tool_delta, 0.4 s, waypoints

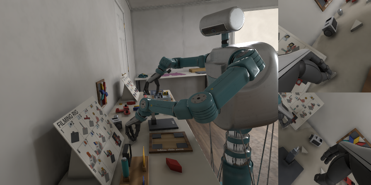R 73 250 1223, 0 100 0, -100 0 -10, 40, tips 15 19 124, 24 74 126, 7 74 125. L -62 428 911, -1 100 0, 89 0 -45, 0, tips 14 -44 124, 24 -50 125, 6 -53 125. Base. Camera 454, -2 19 98, 100 8 0

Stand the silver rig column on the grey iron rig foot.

R500500500500500500500t500500500 L504505503500500482500t501497499i500501500m500501500 B500500500
